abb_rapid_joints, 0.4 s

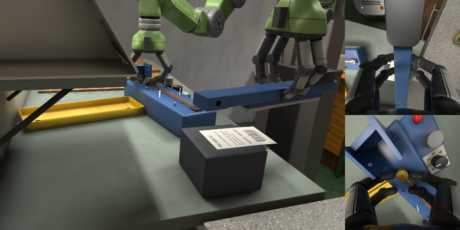R joints -21 15 28 71 122 146 -3, 534 -22 71, 2 2 -100, -82 57 0, 26, tips 19 -21 130, 18 21 130, -18 19 130, -18 -19 130. L joints 26 -7 82 39 118 151 1, 483 396 160, 0 0 -100, 1 100 0, 29, tips 18 22 146, 18 -23 146, -18 -23 146, -18 22 146. Torso joints 821. Base. Camera 926 731 292, -50 -79 -35, -85 52 5
T_ROB_R: MoveAbsJ [-20.7,14.7,27.7,71.0,122.3,146.3,-2.8], vmax, fine, tool0;
T_ROB_R: g_MoveTo 25.8;
T_ROB_R: Set_thumb [18.7,-20.9,129.9];
T_ROB_R: Set_index [18.4,20.9,130.2];
T_ROB_R: Set_middle [-18.4,19.5,130.0];
T_ROB_R: Set_ring [-18.4,-19.3,129.9];
T_ROB_L: MoveAbsJ [26.3,-6.9,81.9,39.0,117.6,150.8,0.9], vmax, fine, tool0;
T_ROB_L: g_MoveTo 28.9;
T_ROB_L: Set_thumb [18.2,22.3,145.8];
T_ROB_L: Set_index [18.4,-22.5,145.6];
T_ROB_L: Set_middle [-18.4,-22.6,145.6];
T_ROB_L: Set_ring [-18.4,22.2,145.8];
Set_torso [821.3];
Set_base [0.0,0.0,0.0];

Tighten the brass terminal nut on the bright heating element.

T_ROB_R: MoveAbsJ [-21.1,8.8,37.9,65.4,124.0,145.4,-49.6], vmax, fine, tool0;
T_ROB_R: Set_thumb [18.7,-20.9,130.9];
T_ROB_R: Set_index [18.4,21.0,130.1];
T_ROB_R: Set_middle [-18.4,20.1,130.2];
T_ROB_R: Set_ring [-18.4,-19.9,130.1];
T_ROB_L: MoveAbsJ [26.3,-6.9,82.1,38.9,117.5,150.9,0.7], vmax, fine, tool0;
T_ROB_L: g_MoveTo 14.2;
T_ROB_L: Set_thumb [18.1,-10.8,128.8];
T_ROB_L: Set_index [19.4,23.4,117.6];
T_ROB_L: Set_middle [-17.4,23.4,117.6];
T_ROB_L: Set_ring [-17.4,-23.7,116.9];
